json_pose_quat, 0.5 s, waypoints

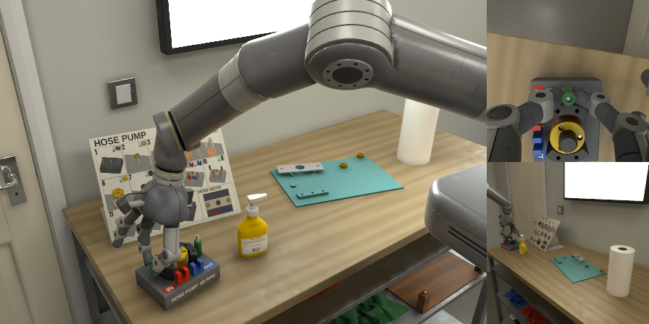R 450 562 925, -4 27 -96, 97 25 3, 9, tips 0 -17 175, 30 94 176, 0 16 178, -30 95 176. Base. Camera -308 716 1535, 80 -38 -46, -44 -90 -1
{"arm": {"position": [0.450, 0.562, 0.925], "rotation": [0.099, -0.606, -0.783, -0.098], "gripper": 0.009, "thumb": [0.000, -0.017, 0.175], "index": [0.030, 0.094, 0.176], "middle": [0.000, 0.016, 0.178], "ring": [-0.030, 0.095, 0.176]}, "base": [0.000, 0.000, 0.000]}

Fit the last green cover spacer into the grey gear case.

{"arm": {"position": [0.450, 0.562, 0.911], "rotation": [0.099, -0.606, -0.783, -0.099], "gripper": 0.000, "thumb": [0.000, -0.007, 0.171], "index": [0.030, 0.095, 0.176], "middle": [0.000, -0.002, 0.170]}}
